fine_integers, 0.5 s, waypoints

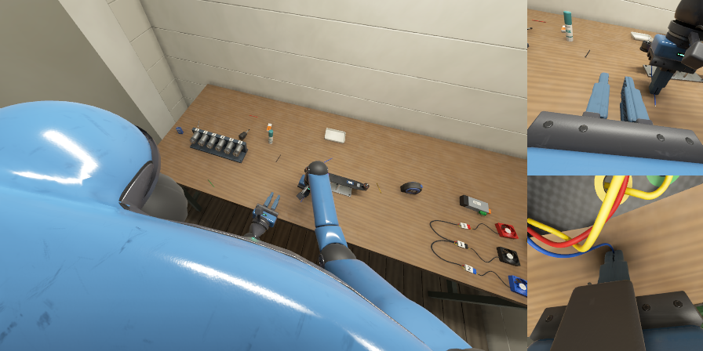R 498 15 832, 0 0 -100, -2 -100 0, 1. L 378 129 914, 98 3 -17, 3 -100 0, 20. Base. Camera 88 31 1654, 43 23 -87, 47 -88 0
49811,1457,83202,31403,-263,-27,91,37762,12949,91447,-23888,-392,-20082,2028,0,0,0

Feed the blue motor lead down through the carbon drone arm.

49783,1547,84120,31615,361,504,0,37784,12934,91445,-23890,-390,-20078,2028,10,8,1
